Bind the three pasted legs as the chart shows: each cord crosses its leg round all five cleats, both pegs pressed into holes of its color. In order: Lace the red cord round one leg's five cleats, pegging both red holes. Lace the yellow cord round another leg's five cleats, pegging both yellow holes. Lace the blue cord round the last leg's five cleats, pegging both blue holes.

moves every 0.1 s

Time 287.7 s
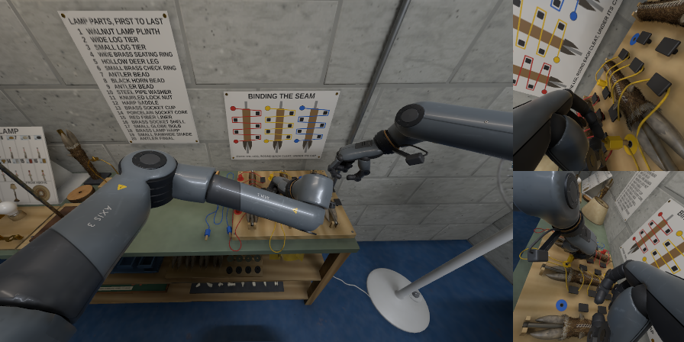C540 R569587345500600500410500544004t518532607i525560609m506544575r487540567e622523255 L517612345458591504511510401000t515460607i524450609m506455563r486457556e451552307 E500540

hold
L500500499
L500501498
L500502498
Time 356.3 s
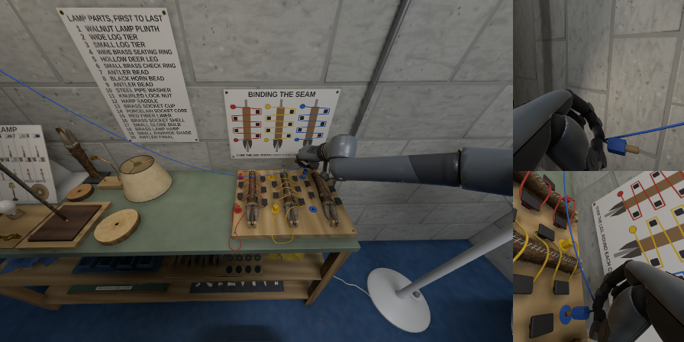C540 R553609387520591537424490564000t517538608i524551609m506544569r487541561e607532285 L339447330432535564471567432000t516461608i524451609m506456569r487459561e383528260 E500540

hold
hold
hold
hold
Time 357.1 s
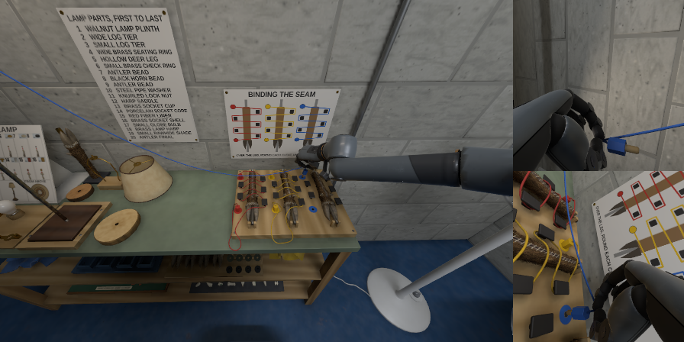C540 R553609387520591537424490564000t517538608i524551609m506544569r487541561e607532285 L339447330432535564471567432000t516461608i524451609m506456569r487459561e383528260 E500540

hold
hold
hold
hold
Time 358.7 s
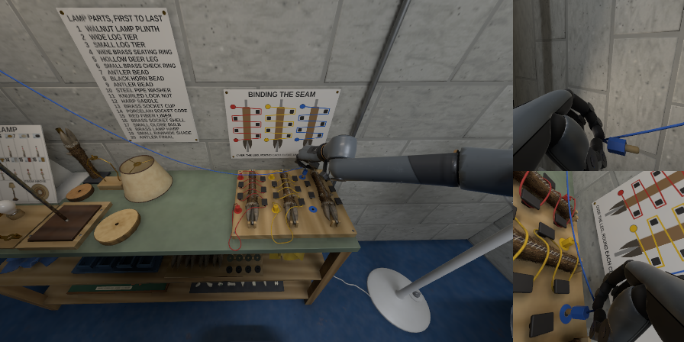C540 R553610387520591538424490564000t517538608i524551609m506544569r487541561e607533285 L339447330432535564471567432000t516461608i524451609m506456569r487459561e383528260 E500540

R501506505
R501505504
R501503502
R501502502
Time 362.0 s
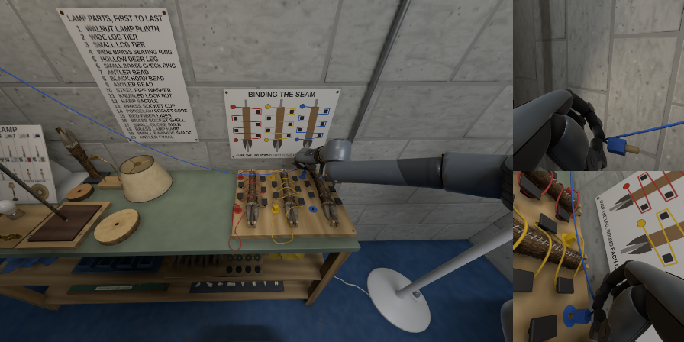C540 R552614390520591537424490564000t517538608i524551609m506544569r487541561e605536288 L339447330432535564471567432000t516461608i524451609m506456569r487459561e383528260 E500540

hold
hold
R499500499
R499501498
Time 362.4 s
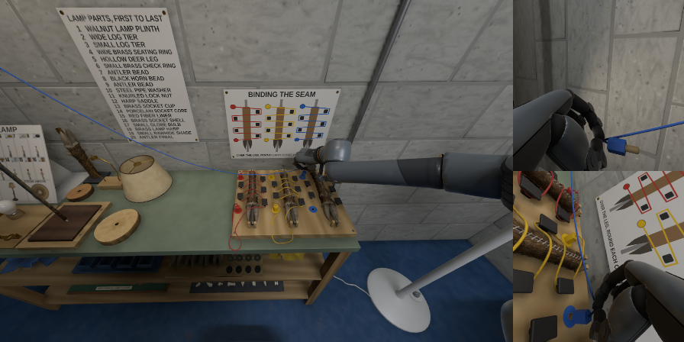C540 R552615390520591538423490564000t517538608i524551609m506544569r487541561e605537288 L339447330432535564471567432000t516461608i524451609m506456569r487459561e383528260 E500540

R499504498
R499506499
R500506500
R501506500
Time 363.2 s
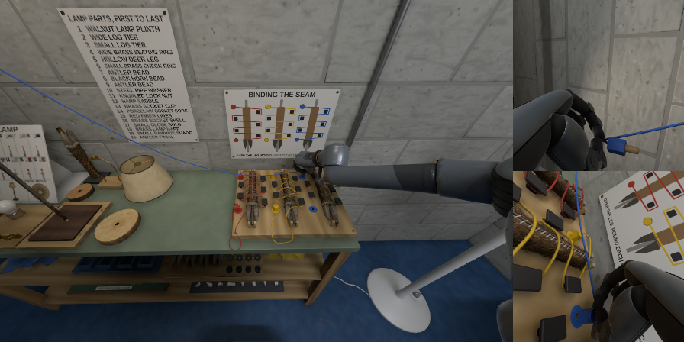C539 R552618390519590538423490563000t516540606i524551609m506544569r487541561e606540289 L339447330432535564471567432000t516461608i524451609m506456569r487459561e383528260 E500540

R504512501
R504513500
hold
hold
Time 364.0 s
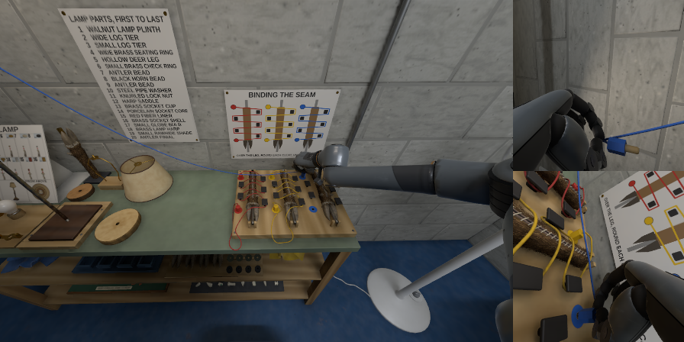C539 R552619391519590538423490563000t515540605i524551609m506544569r487541561e605541289 L339447330432535564471567432000t516461608i524451609m506456569r487459561e383528260 E500540

hold
hold
hold
hold
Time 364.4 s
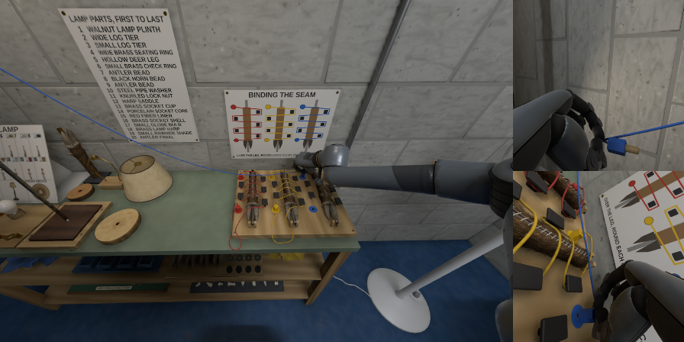C539 R552619391519590538423490563000t515541605i524551609m506544569r487541561e605541289 L339447330432535564471567432000t516461608i524451609m506456569r487459561e383528260 E500540

hold
hold
hold
R505513500
R506514500
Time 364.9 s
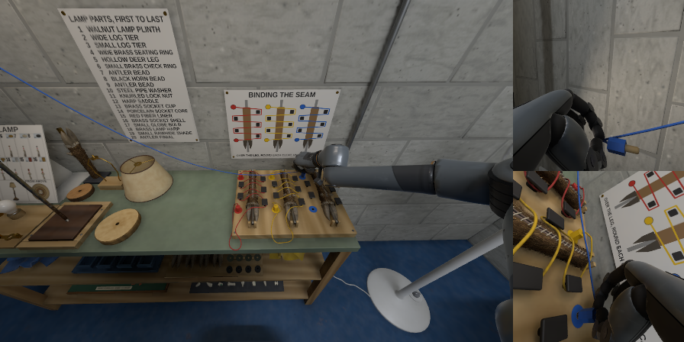C539 R552619391519590538423489563000t515541605i524551609m506544569r487541561e605541289 L339447330432535564471567432000t516461608i524451609m506456569r487459561e383528260 E500540

hold
hold
R505514501
R504514502
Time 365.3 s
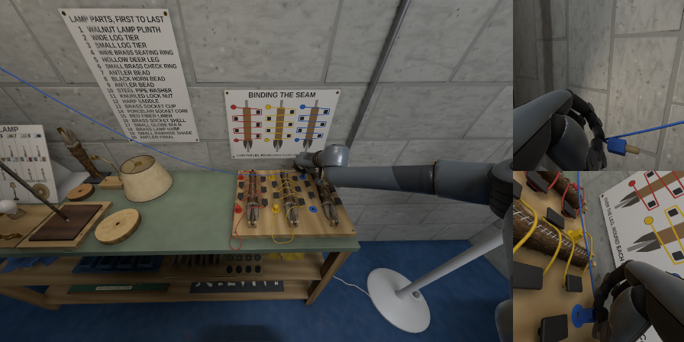C539 R552619391519590538423489563000t515541605i524551609m506544569r487541561e605541290 L339447330432535564471568432000t516461608i524451609m506456569r487459561e383528260 E500540

R503514501
R502514500
R502514499
R502514498
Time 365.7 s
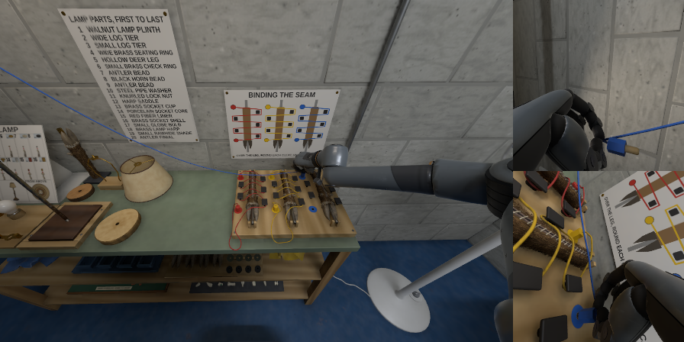C539 R552619391520590538423490564000t515541605i524551609m506544569r487541561e605541290 L339447330432535564471567432000t516461608i524451609m506456569r487459561e383528260 E500540

R503514497
R504513497
R505511499
R506510499
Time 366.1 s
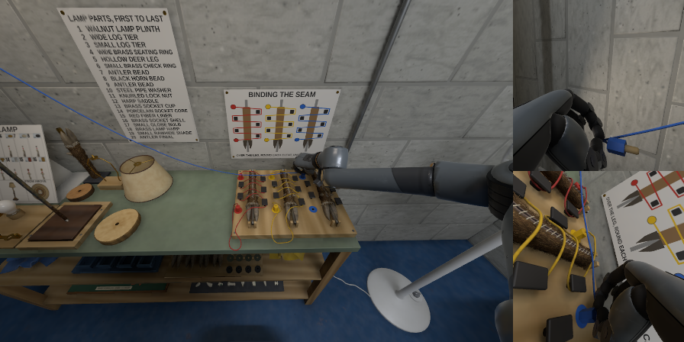C539 R552620390519590538423490563000t515541605i524551609m506544569r487541561e606542289 L339447330432535564471567432000t516461608i524451609m506456569r487459561e383528260 E500540

R505510500
R504510501 L502500502
hold
hold
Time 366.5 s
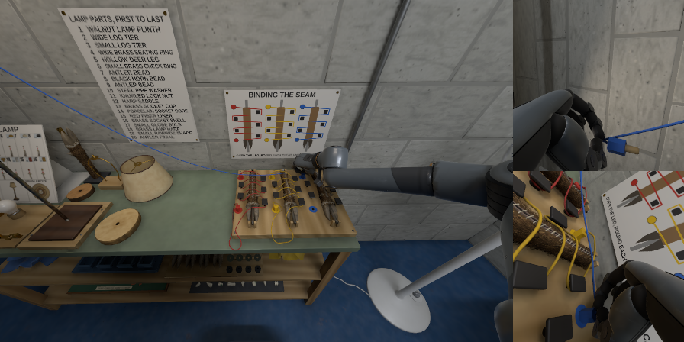C539 R552620391519590538423490563000t515541605i524551609m506544569r487541561e606542289 L339447330432535564471567432000t516461608i524451609m506456569r487459561e383528260 E500540

hold
hold
R502503500e498495501
R501498500t502497502i500499499m500500501r500500501e498492501
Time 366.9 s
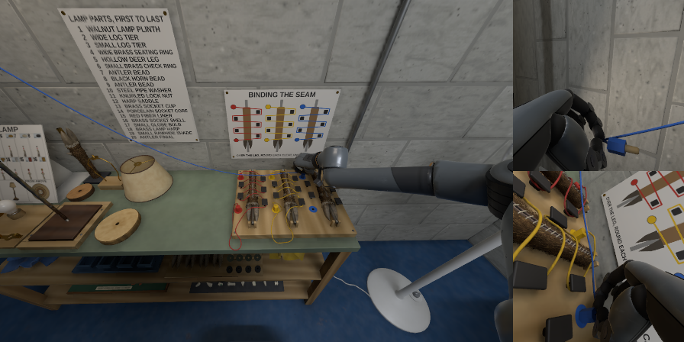C539 R552620390520591538424490564000t515541606i524551609m506544569r487541561e605541289 L339447330432535564471567432000t516461608i524451609m506456569r487459561e383528260 E500540

R500498500t502491502i501507500m500500503r500499503
Rt501486503i501514500m500500505r500499505
Rt501486501i501515500m500500505
R500499499t501488501i501510500
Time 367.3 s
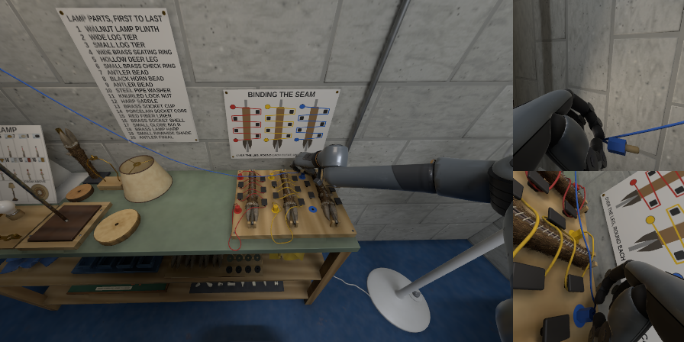C540 R551619390520591537424490564006t517530607i525563609m506544574r487540566e605540289 L339447330432535564471567432000t516461608i524451609m506456569r487459561e383528260 E500540

R501495500499502501500t501491500r500500501
R500490501497504502500 L499500499
R497482500496506504500t500499500 L497498495501499501500
R494477498495508505500t500502500 L493495489502498501500
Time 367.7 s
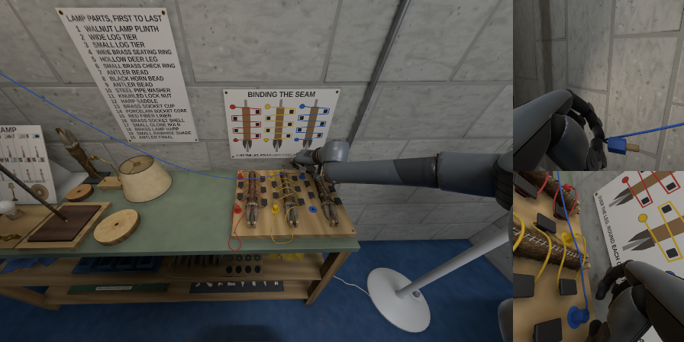C540 R551615390519593533427490568017t517522607i526567609m506544575r487540567e604536289 L338447329432535564471567432000t516461608i524451609m506456569r487459561e382528259 E500540

R488478494493511506500t500503500 L490492485502497501500
R479482490492512507500 L488489481502496502500
R472485489492512508500e491489504 L488488479503496502500
R468486488492513508500 L487489479503496502500
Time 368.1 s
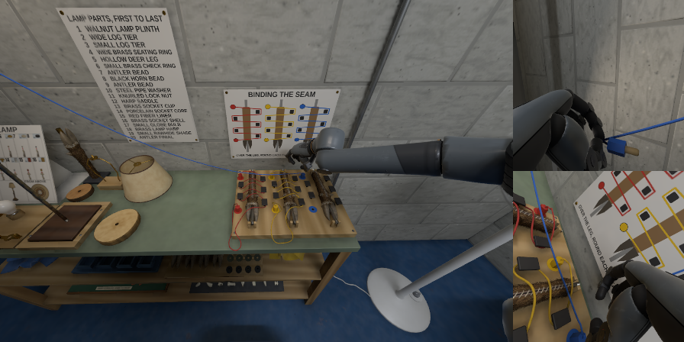C540 R543607386513597520441492580014t517525607i526567609m506544575r487540567e601530290 L333442322428531562472569433000t516461608i524451609m506456569r487459561e382526257 E500540

R467487488492513508500 L488492483502497501500
R468488487492512507500 L492494488502498501500
R469490488492512507500 L497497494501498501500
R471494489492512507500
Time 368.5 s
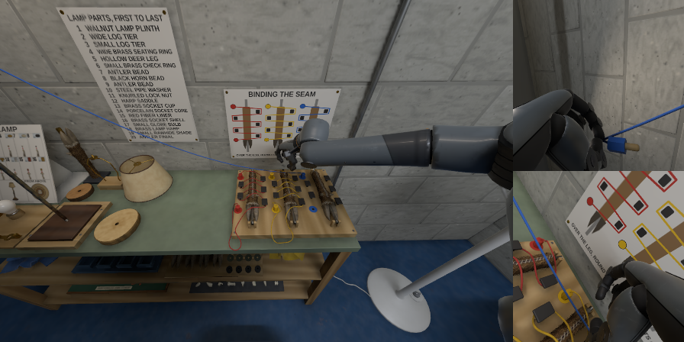C540 R529602380505600506458497591014t517525607i526567609m506544575r487540567e597527292 L330439316425528560474571434000t516461608i524451609m506456569r487459561e382525255 E500540

R480505492494508505500e490500507
R490515496e493504506
R497520499500501501500e497507504
R500521500e498509504 L501499500
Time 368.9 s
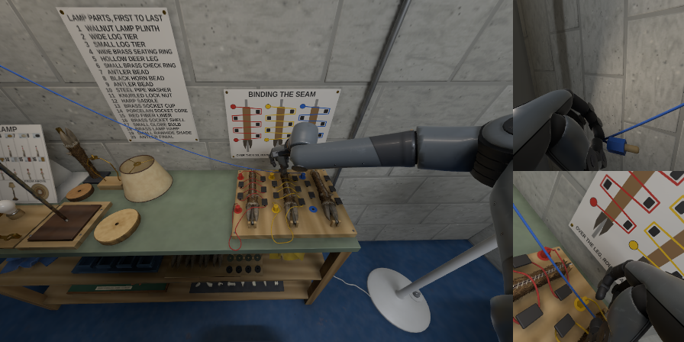C540 R523607377500600500466500594014t517525607i526567609m506544575r487540567e594529295 L330439316425528559474570434000t516461608i524451609m506456569r487459561e382525255 E500540

R501517500e500511503
R500511500e500508502
R500506500
R500501500500500500500
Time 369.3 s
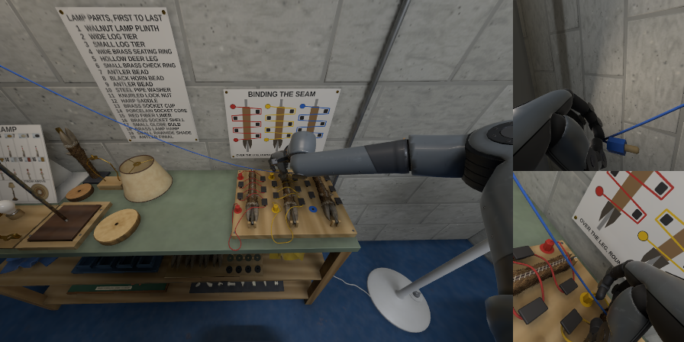C540 R523612377500600500466500594014t517525607i526567609m506544575r487540567e593532296 L330439316425528559474570434000t516461608i524451609m506456569r487459561e382525254 E500540

hold
hold
hold
hold
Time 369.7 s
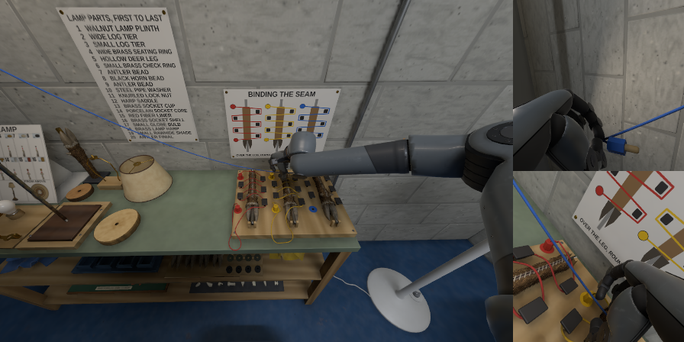C540 R523612377500600500466500594014t517525607i526567609m506544575r487540567e593532296 L330439316425528560474570434000t516461608i524451609m506456569r487459561e382525255 E500540

hold
hold
hold
R500501500 L499499499
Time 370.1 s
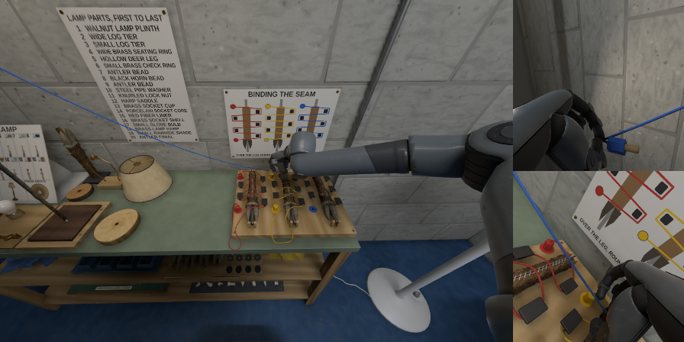C540 R523612377500600500466500594014t517525607i526567609m506544575r487540567e593532296 L330439316425528560474570434000t516461608i524451609m506456569r487459561e382525255 E500540

R500502500 L499499497
L499498496
L499498497
L499499498
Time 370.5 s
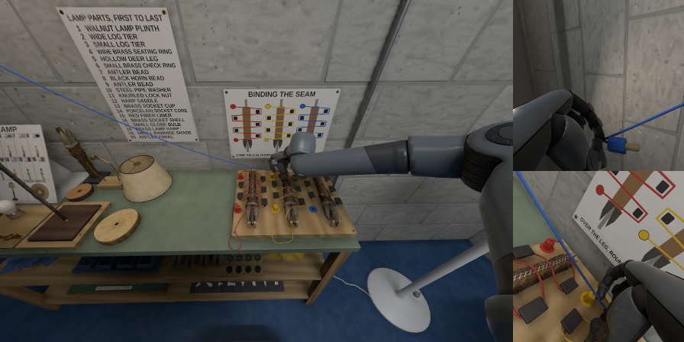C540 R523612377500600500466500594014t517525607i526567609m506544575r487540567e593532296 L329439315425528560474570434000t516461608i524451609m506456569r487459561e382524254 E500540

hold
hold
hold
hold
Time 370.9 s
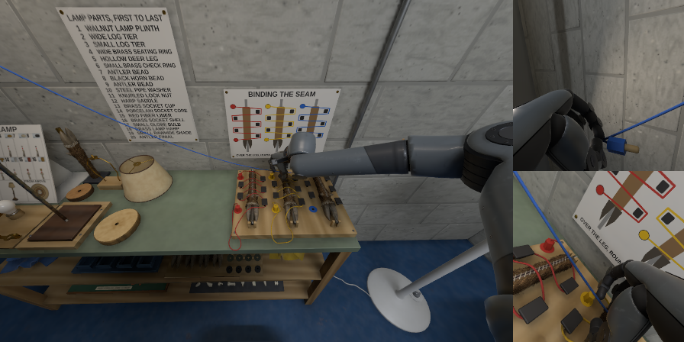C540 R523613377500600500466500594014t517525607i526567609m506544575r487540567e593532296 L329439315425528560474570434000t516461608i524451609m506456569r487459561e382524254 E500540

hold
Rt500501500i500498500 Lt501497499i500503498
Rt500504500i500495500 Lt502495497i500505496m500500499r500499499
Lt502494497i500506496m500500497r500499498
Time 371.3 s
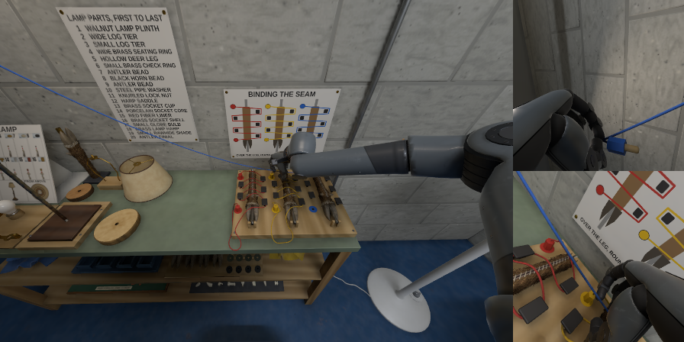C540 R523613377500600500466500594012t518526608i526565609m506544575r487540567e593532296 L329439315425528560474570434000t517461608i524451609m506456569r487459561e382524254 E500540

Rt500504500i500495500 Lr500500497
Ri500495500 Lm500500497r500499497
Rt500502500i500495500 Lm500500497
Rt500502500i500495500 Lm500499498r500499498
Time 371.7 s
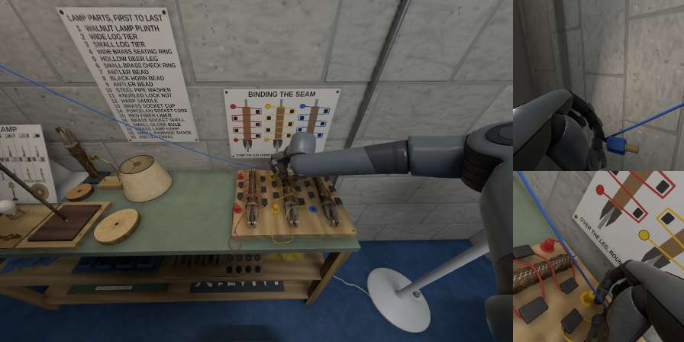C540 R523613377500600500466500594005t518530608i525559609m506544575r487540567e593532296 L329439315425528560474570434000t517461607i524451609m506456565r487458558e382524254 E500540

Rt500503500i500495500 Lm500499498r500499499
Rt500503500i500495500
Rt500504500i500495500
Rt500504500i500496500
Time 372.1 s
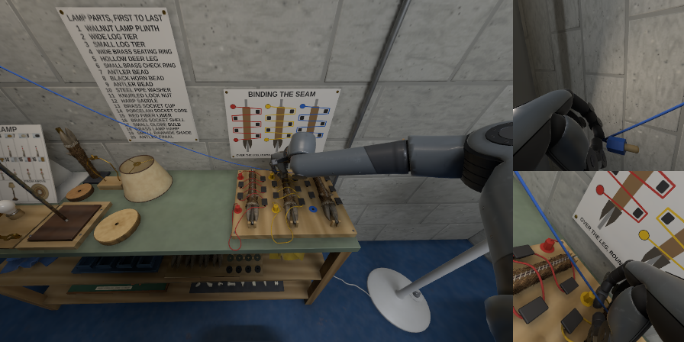C540 R523613377500600500466500594000t518533608i524553609m506544575r487540567e593532296 L329439315425528560474570434000t517461607i524451609m506455563r486457557e382524254 E500540

Rt500504500
R501500500t500504500 L501500501
R504497500t500505500 L506505510499501499500
R508493500501499499500t500505500i500499500 L513510520498503498500
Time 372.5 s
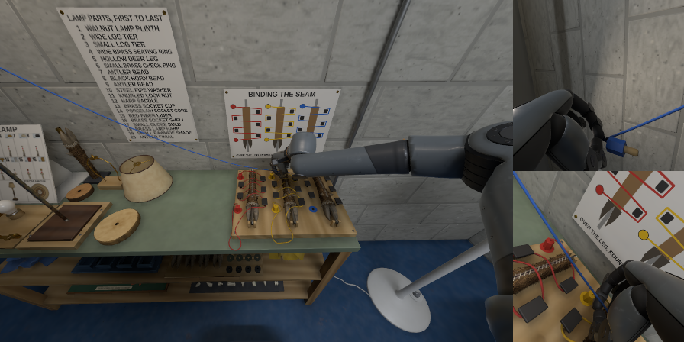C540 R523612378500600500466500594000t518538608i524551609m506544575r487540567e594532296 L330440317425529560474570434000t517461607i524451609m506455563r486457557e382524255 E500540

R510491500502498498500t500505500i500496499 L516513526497505498500
R511491500502498498500t500505499 L517514527497506498500
R514488500502498497500t500506499 L518514526497505498500
R518485500503498496500t500506499 L518514525496505498500
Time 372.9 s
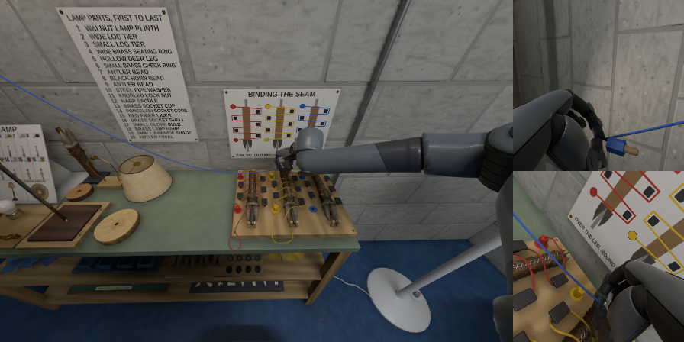C540 R529608378504600503463498593000t517540609i524550610m506544575r487540567e597529293 L337446328431534564471568433000t517461607i524451609m506455563r486457557e382527259 E500540

R520483499503498496500t501504497i500496497m500500499 L519514524496505498500
R520483500503497496500t502506496i500493495m500500497r500500498 L520514524496505498500
R520483500503497496500t502508495i499491494r500500497 L520514523496505498500
R520483500503497497500m500500497e509489488 L520515523496505497500
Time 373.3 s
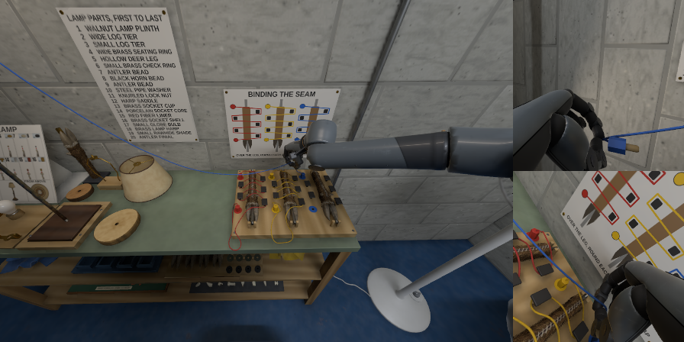C540 R537600378509599509459496591000t516541608i524550609m506544573r487540565e602526288 L346452339436539566468565431000t517461607i524451609m506455563r486457557e383530263 E500540

R520483500503497497500m500500497r500500497 L521515522497505497500
R521482499503497496500m500500497r500500497 L522516522497505498500
R528477499504497494500m500500497 L526519525495506498500
R536470499505496493500m500500497r500500497 L533522529494507497500
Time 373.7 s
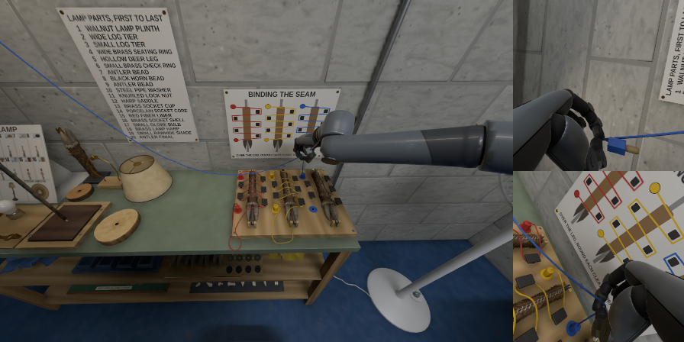C540 R548592378515598515455493589000t516541608i524549609m506544569r487540561e607522281 L356460349443546569465562430000t517461607i524451609m506455563r486457557e385533267 E500540

R540467500506495493500m500500497 L537524530494508497500
R540466500506494493500m500500497r500501497 L539525529494508497500
R539466499506494493500m500500497e512491475 L539525526494508497500
R540466499506495492500r500501498 L538525524494507497500
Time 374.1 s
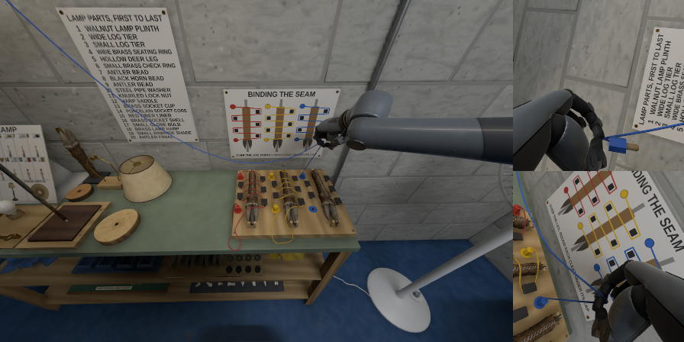C540 R565577379523594526446490584000t516542608i524549609m506544565r487541558e613518270 L373471362454554570459557429000t517461607i524451609m506455563r486457557e387537273 E500540

R540466499506495492500m500501498r500501498 L533521519494506498500
R539467500506495493500r500501499 L527516514496505499500
R533472499505496494500r500501499 L518511509497504499500
R524479499504497495500 L510507505
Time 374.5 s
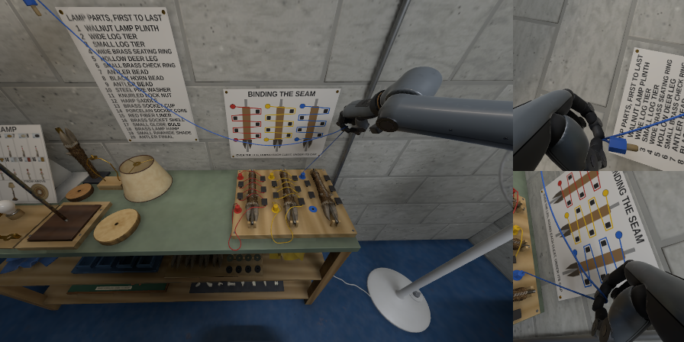C540 R582563379530588536439488579000t516542608i524549609m506545563r487542557e618517261 L385478369460560569455553428000t517461607i524451609m506455563r486457557e389539277 E500540

R512489500502498497500r500501500 L504503502499501499500
hold
hold
R500500500
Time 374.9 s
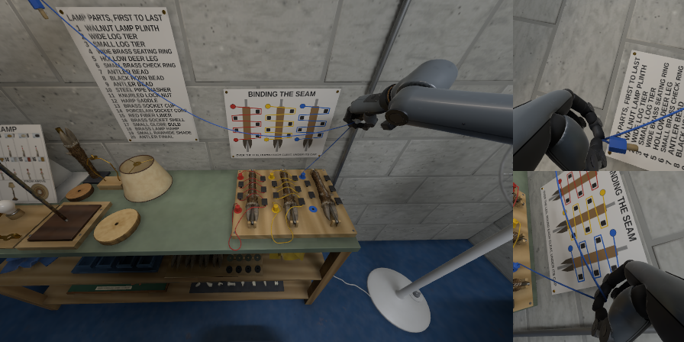C540 R585560379532587539438489577000t516542608i524549609m506545563r486543557e619518259 L386479370461561569455553428000t517461607i524451609m506455563r486457557e390539277 E500540

hold
hold
L500499499
hold
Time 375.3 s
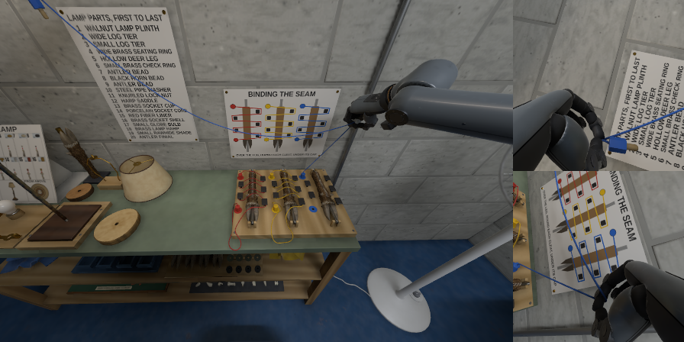C540 R585560379532587539438489577000t516542608i524549609m506545563r486543557e619518259 L386479369461561569455553428000t517461607i524451609m506455563r486457557e390539277 E500540

hold
hold
hold
hold
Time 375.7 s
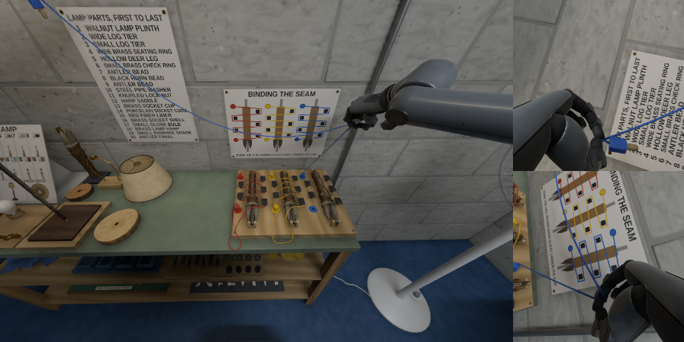C540 R585560379532587539438489577000t516542608i524549609m506545563r486543557e619518259 L386479369461561569455553428000t517461607i524451609m506455563r486457557e390539277 E500540

R499510500 L510506504499501500500
R498522501 L518511507498503499500
R496535505 L517511508497503499500
R494541510e496505515 L512508505
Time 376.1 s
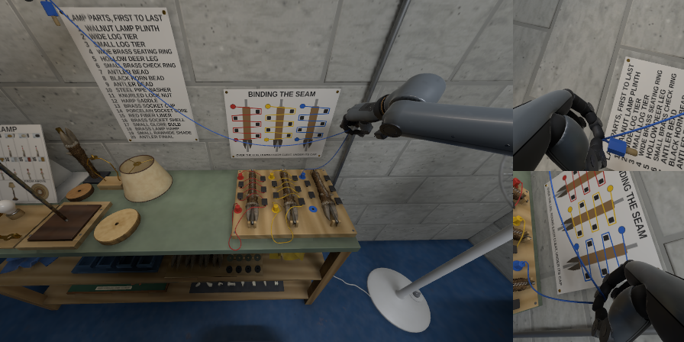C540 R584569380532587538438489577000t516542608i524549609m506545563r486543557e619519261 L392482372463563569453552428000t517461607i524451609m506455563r486457557e391541279 E500540

R490532518 L511507504498502500500
R489520525 L512508504498503499500
R492519527 L516510506498503499500
R498521525 L520512507497503499500
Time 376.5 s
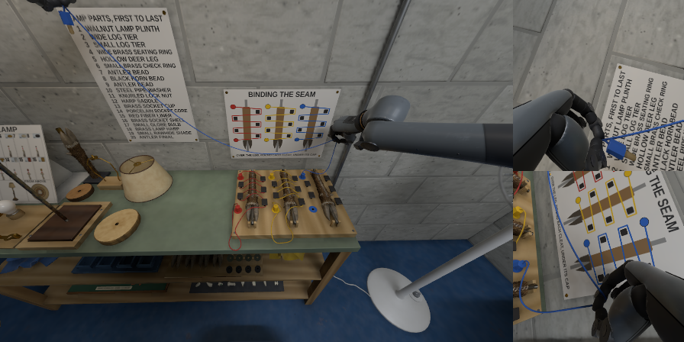C540 R580581390532587538438489577000t516542608i524549609m506545563r486543557e614522272 L398486374466565568451550428000t517461607i524451609m506455563r486457557e392542280 E500540

R507525517 L523512507496504499500
R515527506 L522512505497504499500
R520525495 L517509503498503499500
R521521487 L512507502498502499500
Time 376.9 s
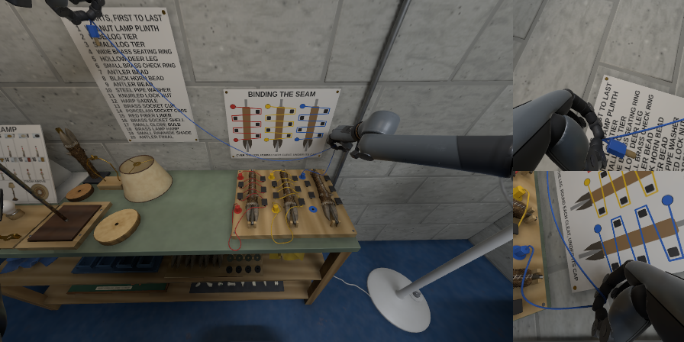C540 R585592393532587538438489577000t516542608i524549609m506545563r486543557e613526275 L406491376471568567448547429000t517461607i524451609m506455563r486457557e393544282 E500540

R515517478498501502500 L507504501
R507514472496502504500
R497512469493503507500 L498499499
R489512469491504509500e504493488 L496497498
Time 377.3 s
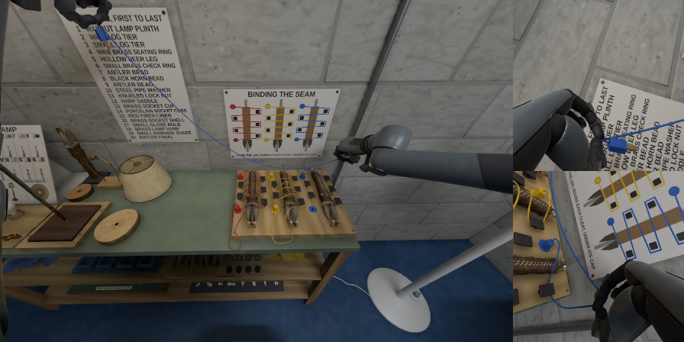C540 R589598383529590534440489579000t516542608i524549609m506545563r486543557e618528268 L408493377471569566448547429000t517461607i524451609m506455563r486457557e394544283 E500540

R481512474490504510500 L493495498501499500500
R475512480489504510500 L490494498502498501500
R470512488489504510500 L487493497502498501500
R467512494490504510500 L484491496502497501500
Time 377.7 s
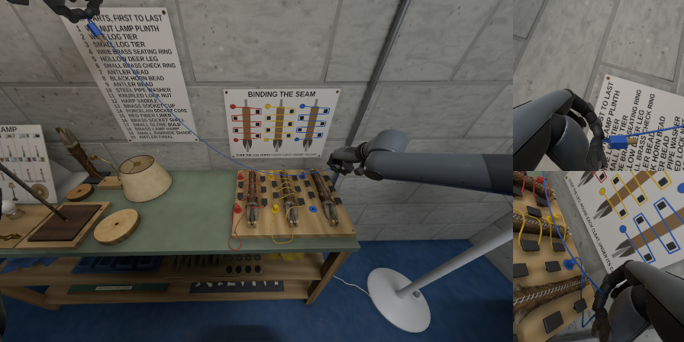C540 R580604373516597518446493584000t516542608i524549609m506545563r486543557e618526268 L405490376470568567449548428000t517461607i524451609m506455563r486457557e393543282 E500540

R466514499491504508500 L480488494503497501500
R465515502492504507500 L477486492504496501500
R461513501495503505500 L476485491504496501500
R457511499 L477486492503496501500
